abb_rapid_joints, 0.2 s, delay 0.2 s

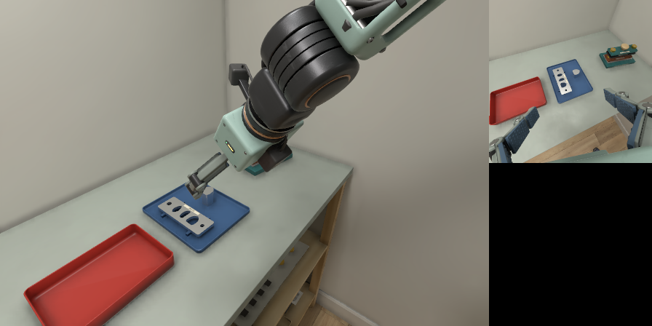R joints -1 12 -2 125 -66 26 81, 536 -119 250, 48 -41 -78, -46 -87 17, 138. Torso joints 432. Base. Camera 363 252 514, 31 -80 -52, -93 -37 1
MoveAbsJ [-0.7,12.3,-1.6,125.0,-66.3,25.7,81.0], vmax, fine, tool0;
g_MoveTo 138.0;
Set_torso [432.3];
Set_base [0.0,0.0,0.0];

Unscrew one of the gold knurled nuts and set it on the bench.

MoveAbsJ [-0.7,12.3,-1.6,125.0,-66.1,25.7,80.8], vmax, fine, tool0;
Set_base [56.6,-59.6,-5.8];
